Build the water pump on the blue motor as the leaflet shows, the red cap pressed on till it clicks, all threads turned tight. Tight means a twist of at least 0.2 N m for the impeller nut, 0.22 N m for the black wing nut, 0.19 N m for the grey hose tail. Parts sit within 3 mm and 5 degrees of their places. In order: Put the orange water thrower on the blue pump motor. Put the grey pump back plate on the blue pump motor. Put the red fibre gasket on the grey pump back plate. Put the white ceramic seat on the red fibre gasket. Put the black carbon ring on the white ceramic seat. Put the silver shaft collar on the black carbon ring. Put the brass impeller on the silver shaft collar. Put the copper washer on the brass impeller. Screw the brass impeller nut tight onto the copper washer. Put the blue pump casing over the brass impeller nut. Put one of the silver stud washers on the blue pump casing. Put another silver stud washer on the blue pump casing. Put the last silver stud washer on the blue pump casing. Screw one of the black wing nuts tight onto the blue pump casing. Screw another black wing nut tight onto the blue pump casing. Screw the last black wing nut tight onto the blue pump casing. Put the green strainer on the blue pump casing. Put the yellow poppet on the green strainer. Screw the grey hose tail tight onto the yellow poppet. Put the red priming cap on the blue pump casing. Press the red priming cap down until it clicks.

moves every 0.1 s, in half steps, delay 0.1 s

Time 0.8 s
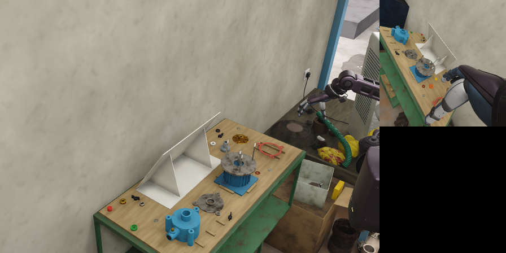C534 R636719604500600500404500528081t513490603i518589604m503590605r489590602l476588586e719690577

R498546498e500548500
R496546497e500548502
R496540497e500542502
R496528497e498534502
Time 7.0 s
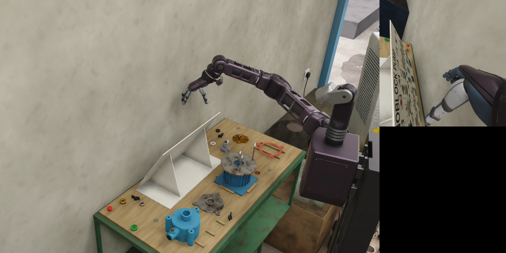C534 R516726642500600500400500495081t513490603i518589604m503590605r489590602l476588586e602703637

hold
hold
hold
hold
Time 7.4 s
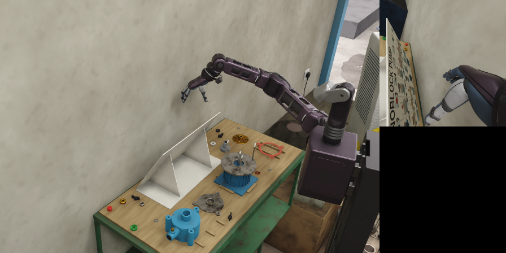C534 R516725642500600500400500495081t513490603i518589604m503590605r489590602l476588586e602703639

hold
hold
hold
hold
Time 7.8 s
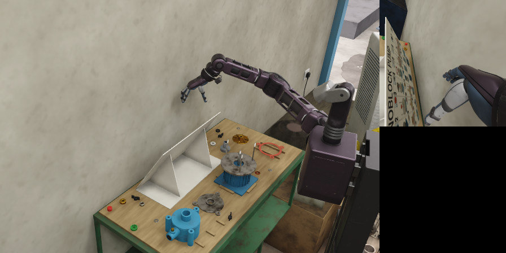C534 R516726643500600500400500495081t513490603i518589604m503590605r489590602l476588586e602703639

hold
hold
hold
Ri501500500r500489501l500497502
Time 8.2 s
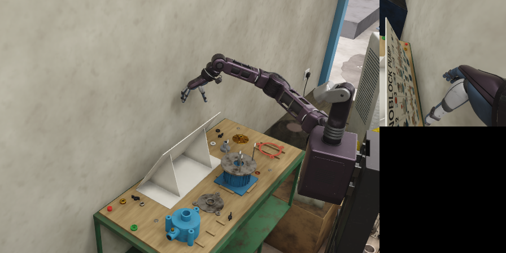C534 R516726643500600500400500495081t513490603i518589604m503590605r489590602l476588586e602703639

Rm501500500r500467495l501480506
Ri502500500m502500500r501449473l505453495
Rr502458459l506450470
Rr502480461l504470461
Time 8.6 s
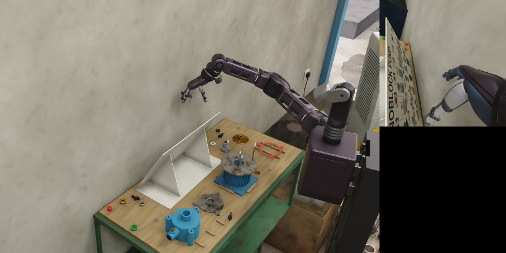C534 R516726643500600500400500495081t513490603i519589604m505590605r490543586l480550588e602703639

Rr501496482
Rl500501489
Rr500500498
Rr500500497l500500497 B496501494
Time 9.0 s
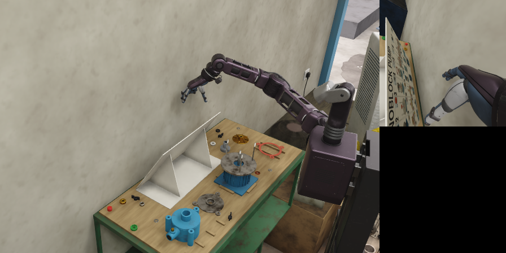C534 R516726643500600500400500495081t513489603i520589604m505590605r492533559l482533552e602703639

B488503479
B477506460
B469508445
B463509436
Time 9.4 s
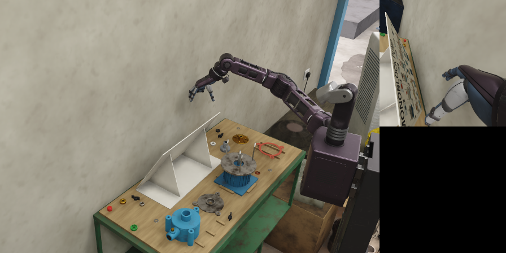C534 R529726649501600500400501502081t513489603i520589604m505590605r492533556l482533550e611703639

B462510434
B466509441
B474507453
B483504469
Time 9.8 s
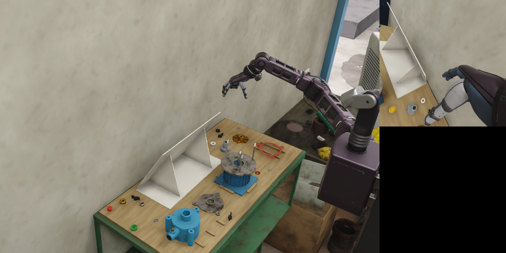C534 R566725657500600500402500520081t513489603i520589604m505590605r492533556l482533550e643703633

hold
hold
hold
hold
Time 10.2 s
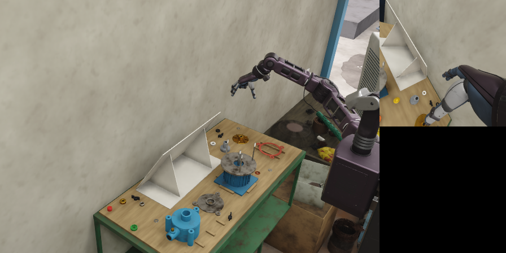C534 R572726659500600500403500524081t513489603i520589604m505590605r492533556l482533550e653703631

hold
hold
hold
hold
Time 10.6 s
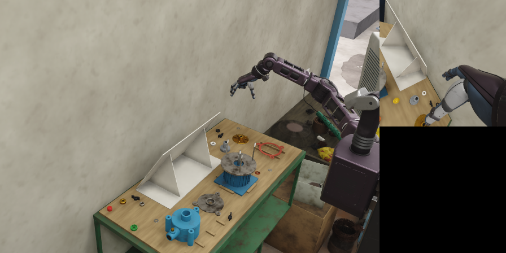C534 R572726659500600500403500523081t513489603i520589604m505590605r492533556l482533550e653703631

hold
hold
R506510491500492500500t500502501i500498501m500498500
R509524485500484500500t500512501i500485501m500488500
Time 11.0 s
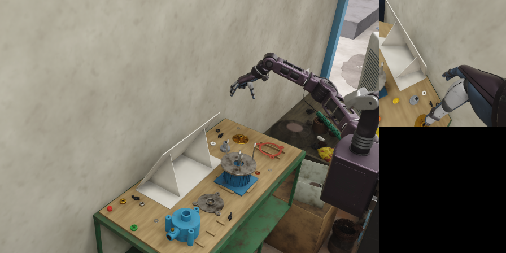C534 R572726659500600500403500523081t513489603i520589604m505590605r492533556l482533550e653703631

R514544480500474500500t500511501i500486501m500488500
R517554475500468500500t500513500i500490500m500488500
R519560473500464500500t500508500i500501499m500493500
R520560471500462502500t500514500i500494500m500493499r500501499
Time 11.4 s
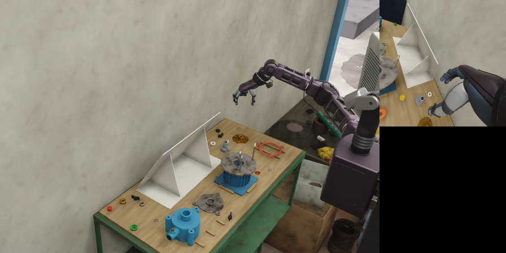C534 R575735655500600500400500505059t513504604i520574606m505576605r492533556l482533550e656708633

R518562471500460502500t500504500i500496500m500496500r500501500
R520564471500460500500t500502500i500499500m500499500
R520562471500462500500t500498500i500499500m500499501
R520564471500462500500m500499500
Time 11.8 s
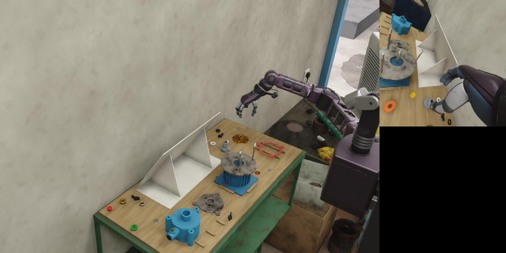C534 R578748650500600500403500478048t513510605i520572605m505571605r492534556l482533550e660716634

R520564471500462502500i500498500e510530502
R519564473498462502500e508526500
R519562473498462500500
R519562473500462500500
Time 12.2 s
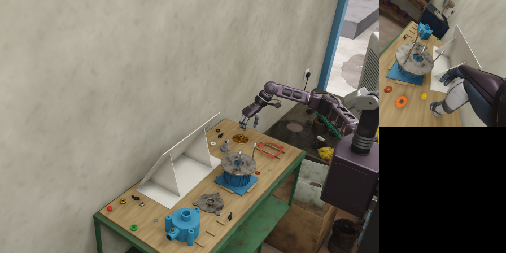C534 R582761645499600499412498453048t513510605i520570605m505570605r492534556l482533550e663722634

R518564471500462500500
R518568471500462502500
R517574473500464500500
R517584477500466500500
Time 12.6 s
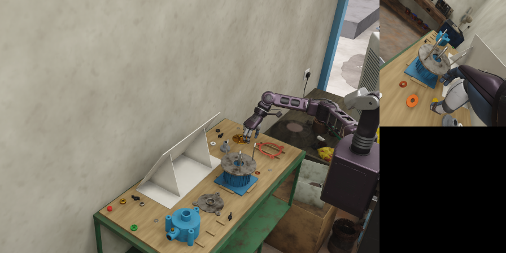C534 R586774640498600499427498431048t513510605i520570605m505570605r492534556l482533550e662729633

R512582482500476500500
R507574487500486500500
R503558494
R503542496500498500500
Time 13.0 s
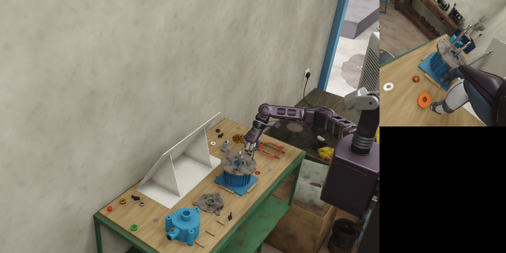C534 R588791637499600498439498421048t513510605i520570605m505570605r492534556l482533550e660737632

R500520498
R500508498
hold
hold
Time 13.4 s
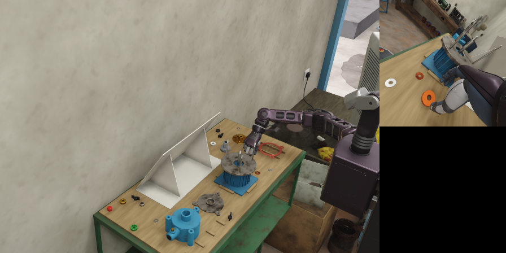C534 R588795637499600498439498421048t513510605i520570605m505570605r492534556l482533550e659740631

hold
R502514498e498500500
R502530498
R502538498
R501538496
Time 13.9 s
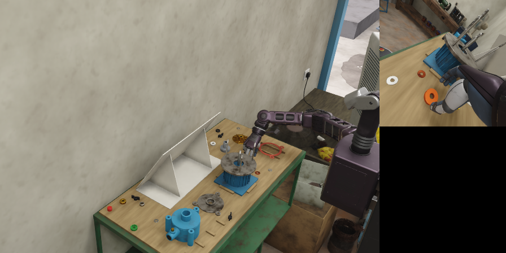C534 R588799637499600498439498421048t513510605i520570605m505570605r492534556l482533550e658740630

R500532498
R501524496
R500512498
R501508496t500504500i500495500m500495500
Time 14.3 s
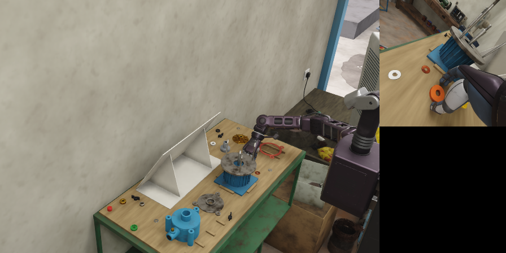C534 R588805637499600498439498421048t513510605i520570605m505570605r492534556l482533550e657744629

hold
R500502498t500504500i500495500m500495500
Rt500504500i500495500m500495500
Rt500504500i500495500m500495500
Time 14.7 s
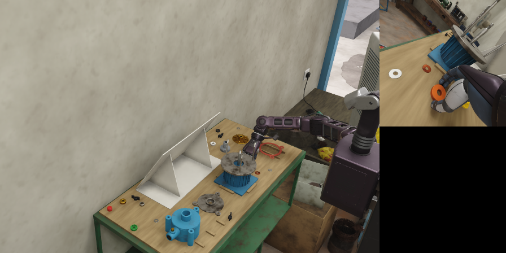C534 R588806637499600498439498421039t513513605i520564606m505565605r492534556l482533550e657744629

Rt499504500i500494500m500495500
Rt500505500i500494500m500495500
Rt500501500i500494500m500495500
Rt500503500i500498500m500499500
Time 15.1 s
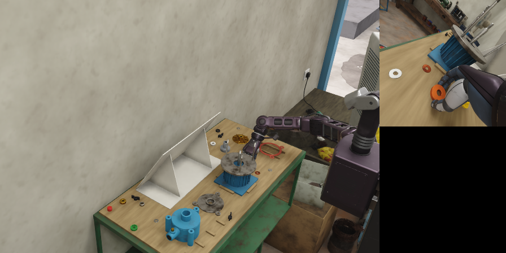C534 R588806637499600498439498421032t513514605i520558606m505558606r492534556l482533550e657744629

Rt500508499i499497499m500499499r500500499
Rt500514497i499496498m500497498r500500497l501500498
Rt501515497i499494498m500495498
Rt501514497i499492498m500494498l501501498
Rr500500498l501500498
R499488496r500500498l500500498
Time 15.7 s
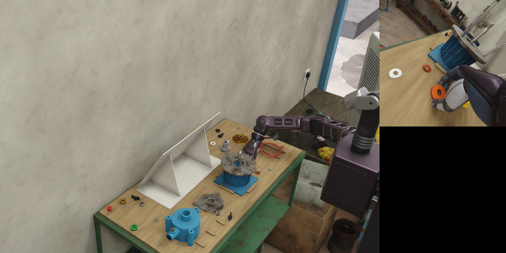C534 R588806638499600498439498421030t513516604i520559605m505558605r492534553l483533547e657744629

R499468496r500500498l500500498
R499442494
R496418491r500500498l500500498
R492400486e515452517
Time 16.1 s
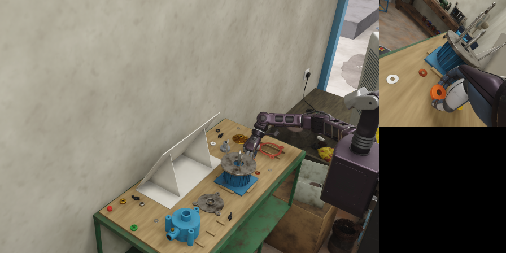C534 R588798637499600498439498421030t513516604i520558605m505558605r492534551l482533545e658742630

R489394482e509446516
R481402470r500501498l500501499e502442513
R470412454e493450507
R460420440
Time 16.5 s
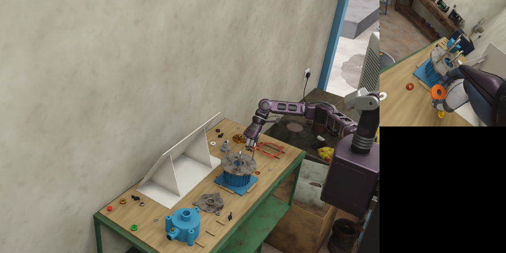C534 R585778633499600499439498421030t513516604i520558605m505558605r492534548l482534544e660732633

R458424433
R456428433
R456434433500500500500r499501499l500501500
R455446435
